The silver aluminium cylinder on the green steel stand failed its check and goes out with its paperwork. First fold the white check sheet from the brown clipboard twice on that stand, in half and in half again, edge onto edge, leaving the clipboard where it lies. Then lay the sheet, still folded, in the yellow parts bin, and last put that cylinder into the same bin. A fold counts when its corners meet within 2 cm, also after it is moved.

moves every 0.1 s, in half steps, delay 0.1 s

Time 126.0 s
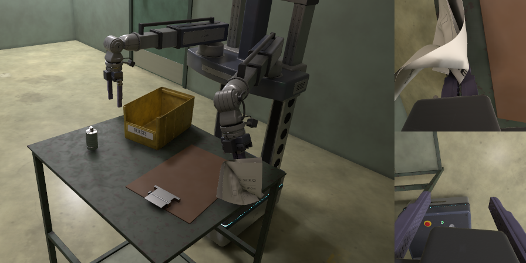C528 R422657594500600500440500580080e440594612 L544651459531590470434543562002e535594500

L455500541
L455498541
L458498542
L458500542
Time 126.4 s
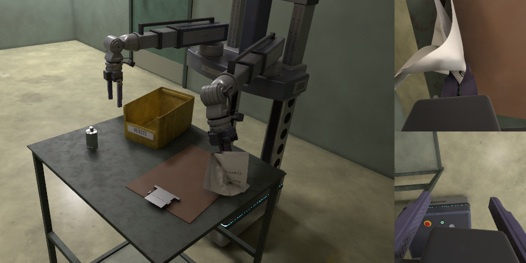C528 R422657594500600500440500580080e440594612 L534651468531590470434543562002e527594508

L458500542
L457500540
L463500534
L473500526
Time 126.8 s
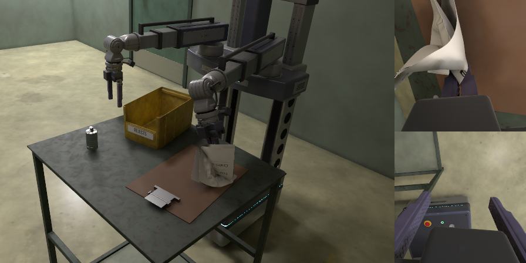C528 R422657594500600500440500580080e440594612 L526651476531590470434543562002e520594515

L486500515
hold
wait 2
L500498500500500500526
hold
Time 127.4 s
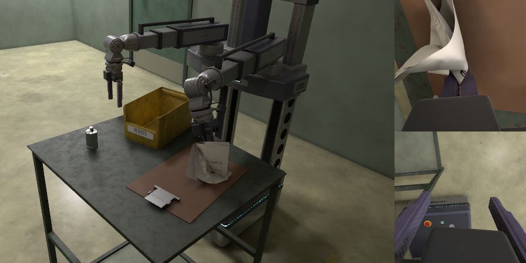C528 R422657594500600500440500580080e440594612 L523651479531591471434542562002e517594519

hold
hold
hold
hold
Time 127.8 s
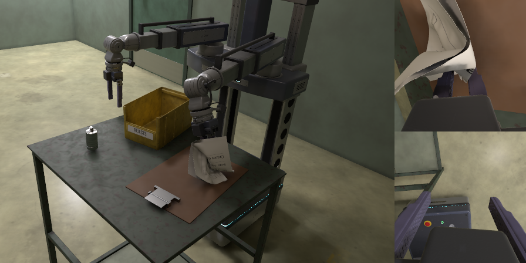C528 R422657594500600500440500580080e440594612 L523651479531591471434542562022e517594518

hold
hold
hold
hold
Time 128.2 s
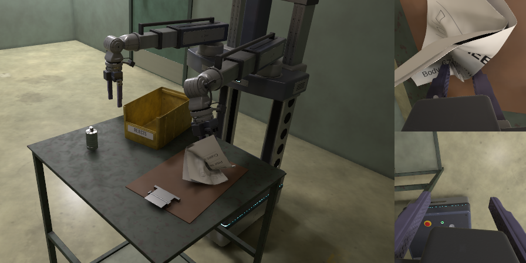C528 R422657594500600500440500580080e440594612 L523651479531591471434542562028e517594518

hold
hold
hold
hold
